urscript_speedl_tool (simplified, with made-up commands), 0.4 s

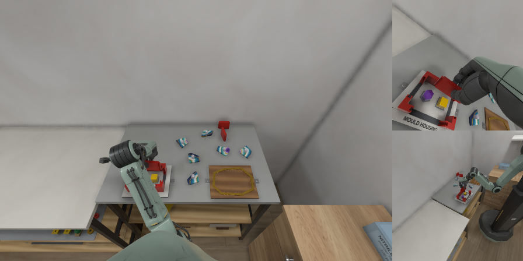R -220 635 432, 3 100 1, 6 -1 100, 9, tips 20 40 149, 31 68 150, 9 68 150, -13 50 69. Base. Head 56 45. Camera 778, 0 71 71, 100 0 0

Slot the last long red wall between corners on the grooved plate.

speedl(in_tool([0.035, -0.153, 0.020, 0.00, -0.04, -0.12]), a=5)
rq_move(255)
set_thumb([0.000, 0.000, 0.000])
set_index([0.000, 0.000, 0.000])
set_middle([0.000, 0.000, 0.000])
set_ring([0.000, 0.003, -0.001])
set_base([0.000, 0.000, 0.000])
set_head([0.00, 0.00])
